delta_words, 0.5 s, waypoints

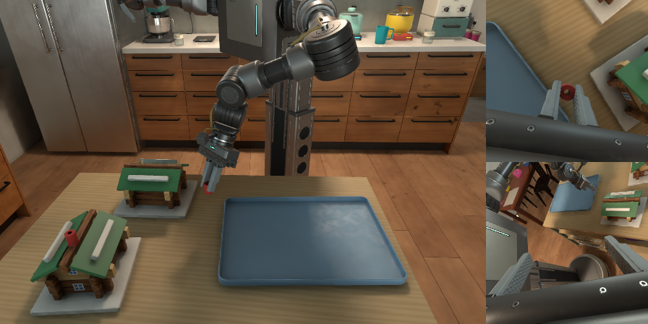R -327 118 1238, 58 59 -55, -81 38 -45, 110. L -104 507 743, -32 90 -28, -66 0 75, 19. Base. Camera 639, -1 51 86, 100 2 0

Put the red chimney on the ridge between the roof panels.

R right 0 L left 165 up 43 away 95 cw 13 close 19 B500500500
